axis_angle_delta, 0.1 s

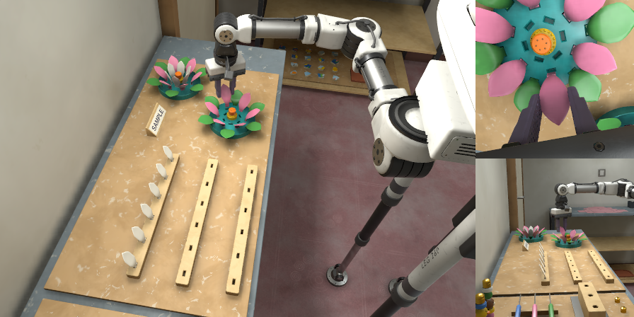R 690 -315 885, 0 -3 -100, 87 50 -2, 33. Base. Camera 534 580 1652, 7 -63 -77, -99 -16 4

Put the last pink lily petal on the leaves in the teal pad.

position: 0.0 0.0 -0.4; rotation: 0.71 -0.23 0.67 1.5; gripper: 3.0
